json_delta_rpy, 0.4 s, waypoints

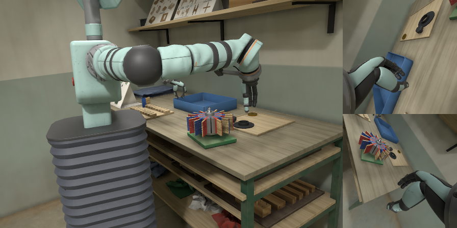R 440 -420 1069, 0 1 -100, 71 70 0, 52, tips 13 7 105, 17 72 105, 4 72 105. L 455 329 967, 4 18 -98, -100 9 -2, 16, tips 12 -25 105, 18 -53 105, 3 -53 105. Base. Camera -17 -1131 1286, 26 93 -27, 95 -29 -8

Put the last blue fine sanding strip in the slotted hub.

{"right": {"rotation": {"roll": -0.1, "pitch": 0.0, "yaw": 0.0}, "thumb": {"thumb_x": 0.1, "thumb_y": -0.3, "thumb_z": 0.0}, "index": {"index_x": 0.0, "index_y": 0.3, "index_z": 0.0}}, "left": {"position": {"x": -24.2, "y": 95.0, "z": -5.7}, "rotation": {"roll": -2.2, "pitch": 1.0, "yaw": 25.4}, "thumb": {"thumb_x": -0.2, "thumb_y": -0.1, "thumb_z": 0.0}, "index": {"index_x": -0.1, "index_y": -0.2, "index_z": 0.0}, "middle": {"middle_x": 0.0, "middle_y": -0.1, "middle_z": 0.0}}, "base": {"forward": -0.1, "left": 0.1, "turn_left": 0.0}}
